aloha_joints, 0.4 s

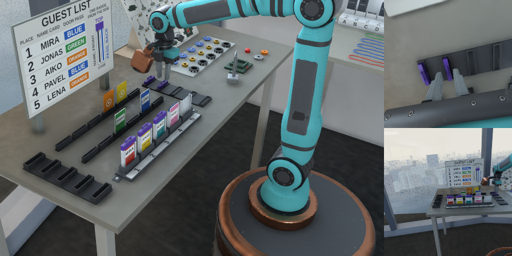R joints 5 -2 115 0 67 -90, 606 -46 834, 0 0 -100, -100 9 0, 24. Camera -102 1331 1666, 32 -76 -57, -91 -42 6
[0.085, -0.037, 2.015, -0.001, 1.163, -1.568, 0.21]

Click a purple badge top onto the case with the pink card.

[0.084, -0.021, 2.051, -0.001, 1.112, -1.567, 0.21]
